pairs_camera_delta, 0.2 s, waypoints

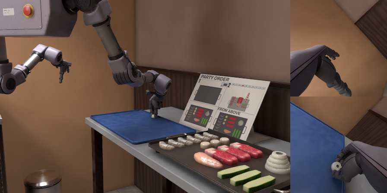R 52 104 1620, 0 98 17, -27 -17 95, 24, tips 15 26 124, 22 65 125, 5 65 125, -11 40 64, -27 37 58. L -487 -124 1696, -14 79 60, -6 60 -80, 96, tips 15 12 123, 26 -105 124, 5 -106 125, -16 -106 122, -40 -102 103. Base. Camera 1261, 0 -98 -17

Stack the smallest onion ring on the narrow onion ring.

R: position x=+0 y=-32 z=-6 grip=-15 thumb thumb_x=+0 thumb_y=+4 thumb_z=-1 index index_x=+0 index_y=-2 index_z=+0 middle middle_x=+0 middle_y=-4 middle_z=-1 ring ring_x=+0 ring_y=+0 ring_z=-3 little little_x=+0 little_y=+0 little_z=-2 | L: position x=+0 y=+0 z=+0
